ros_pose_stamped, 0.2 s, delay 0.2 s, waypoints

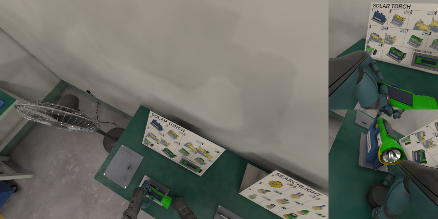R 22 -94 817, 0 0 -100, 78 62 0, 36, tips 15 11 124, 15 80 125, 6 44 68, -10 40 60. L 79 62 921, 12 -53 -84, -97 -23 0, 5, tips 18 -33 106, 18 -62 108, 6 -43 74, -10 -40 66. Base. Head 6 69. Camera 216 6 1789, 36 4 -93, 10 -99 0
right_pose: {position: {x: 0.0220, y: -0.0942, z: 0.8173}, orientation: {x: -0.434, y: -0.901, z: 0.000, w: 0.001}}
right_gripper: {position: 0.0364}
right_thumb: {thumb_x: 0.0152, thumb_y: 0.0107, thumb_z: 0.1242}
right_index: {index_x: 0.0153, index_y: 0.0804, index_z: 0.1255}
right_middle: {middle_x: 0.0062, middle_y: 0.0438, middle_z: 0.0681}
right_ring: {ring_x: -0.0098, ring_y: 0.0402, ring_z: 0.0604}
left_pose: {position: {x: 0.0787, y: 0.0617, z: 0.9212}, orientation: {x: 0.751, y: -0.597, z: 0.222, w: 0.177}}
left_gripper: {position: 0.0050}
left_thumb: {thumb_x: 0.0175, thumb_y: -0.0326, thumb_z: 0.1061}
left_index: {index_x: 0.0184, index_y: -0.0618, index_z: 0.1077}
left_middle: {middle_x: 0.0060, middle_y: -0.0435, middle_z: 0.0743}
left_ring: {ring_x: -0.0100, ring_y: -0.0402, ring_z: 0.0659}
base: {forward: 0.0000, left: 0.0000, turn_left: 0.000}
head: {pan: 0.100, tilt: 1.200}

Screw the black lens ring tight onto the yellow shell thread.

right_pose: {position: {x: 0.0228, y: -0.0930, z: 0.8310}, orientation: {x: -0.478, y: -0.877, z: -0.005, w: 0.052}}
right_gripper: {position: 0.0219}
right_thumb: {thumb_x: 0.0159, thumb_y: 0.0250, thumb_z: 0.1230}
right_index: {index_x: 0.0163, index_y: 0.0664, index_z: 0.1240}
right_middle: {middle_x: 0.0062, middle_y: 0.0438, middle_z: 0.0656}
right_ring: {ring_x: -0.0098, ring_y: 0.0407, ring_z: 0.0579}
left_pose: {position: {x: 0.0787, y: 0.0617, z: 0.9212}, orientation: {x: 0.748, y: -0.600, z: 0.220, w: 0.177}}
left_gripper: {position: 0.0053}
left_thumb: {thumb_x: 0.0175, thumb_y: -0.0321, thumb_z: 0.1060}
left_index: {index_x: 0.0184, index_y: -0.0619, index_z: 0.1077}
left_middle: {middle_x: 0.0062, middle_y: -0.0435, middle_z: 0.0733}
left_ring: {ring_x: -0.0099, ring_y: -0.0402, ring_z: 0.0660}
base: {forward: -0.0001, left: -0.0002, turn_left: 0.000}
head: {pan: 0.099, tilt: 1.201}
